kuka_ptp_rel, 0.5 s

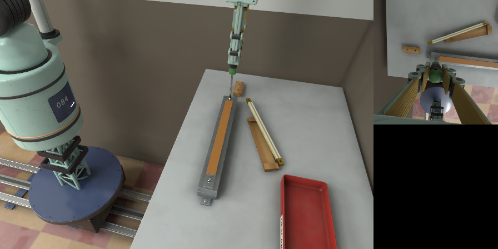R joints -7 31 103 0 46 -172, 764 95 220, -1 0 -100, -2 -100 0, 32. Torso joints 147. Camera 815 -641 600, -20 70 -68, 96 27 -1

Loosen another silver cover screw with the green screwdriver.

PTP_REL {A1 -0.05, A2 -0.28, A3 0.04, A4 0.25, A5 0.18, A6 19.28}
GRIP(0.2)
